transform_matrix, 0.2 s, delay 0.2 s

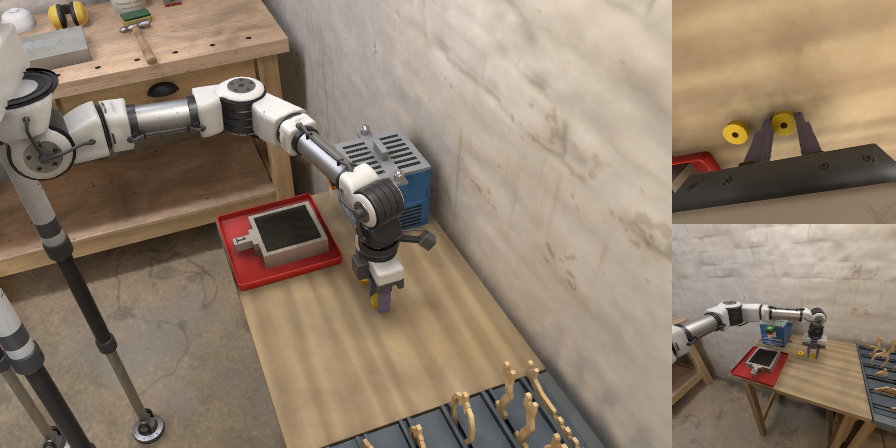R 792 -212 16, -1 0 -100, 19 -98 0, 31. Base. Camera 653 -978 865, 7 76 -65, 99 -14 -6
matrix: 0.981 0.195 -0.005 0.792 0.195 -0.981 0.000 -0.212 -0.005 -0.001 -1.000 0.016; gripper: 0.031
base: 0.000 0.000 0.000

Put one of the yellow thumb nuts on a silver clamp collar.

matrix: 0.977 0.212 -0.006 0.794 0.212 -0.977 0.000 -0.202 -0.005 -0.001 -1.000 0.038; gripper: 0.020
